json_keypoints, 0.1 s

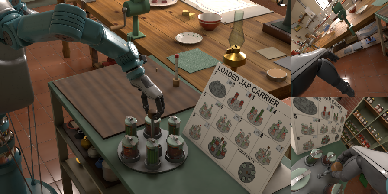R 313 -617 164, 0 0 -100, 6 -100 0, 25, tips 16 27 124, 24 67 125, 6 66 125. L 435 333 137, 0 0 -100, -97 -23 0, 96, tips 15 12 123, 21 -106 124, 4 -106 125. Base. Camera -605 -1577 1036, 58 63 -52, 73 -68 -1
{"right": {"points": [313.9, -616.6, 284.4, 311.9, -594.2, 164.4, 314.7, -639.1, 164.4], "thumb": [15.5, 26.8, 124.0], "index": [24.3, 67.2, 125.4], "middle": [6.2, 66.5, 124.7]}, "left": {"points": [434.9, 333.5, 257.1, 378.6, 320.0, 137.0, 491.5, 346.6, 137.2], "thumb": [15.2, 12.0, 123.1], "index": [21.2, -105.7, 124.2], "middle": [4.1, -106.2, 125.3]}, "base": [0.0, 0.0, 0.000]}

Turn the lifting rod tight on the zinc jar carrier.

{"right": {"points": [315.0, -617.0, 284.3, 315.0, -602.2, 164.3, 313.8, -631.8, 164.3], "thumb": [16.7, 48.2, 117.0], "index": [21.8, 54.1, 121.3], "middle": [6.3, 57.1, 120.7]}, "left": {"points": [435.1, 333.4, 257.0, 378.8, 319.9, 137.0, 491.7, 346.5, 137.1]}}
